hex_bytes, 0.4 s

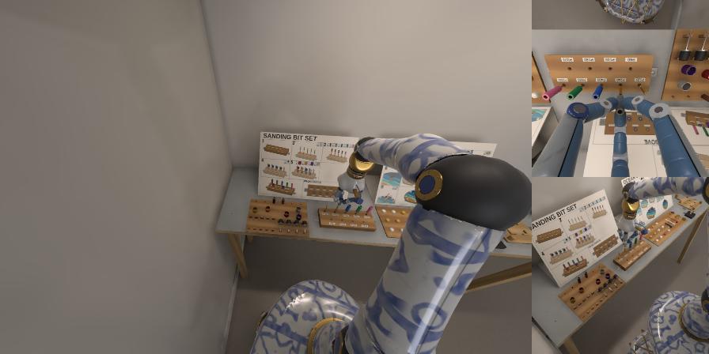R 303 576 424, 0 100 1, -82 -1 57, 8, tips 0 -12 146, 10 6 146, -11 6 146. Base. Camera 1542, 0 72 69, 100 0 0

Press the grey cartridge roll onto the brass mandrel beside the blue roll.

8127FE828800800800FFF8008097F18008008007F87F17F8800800800
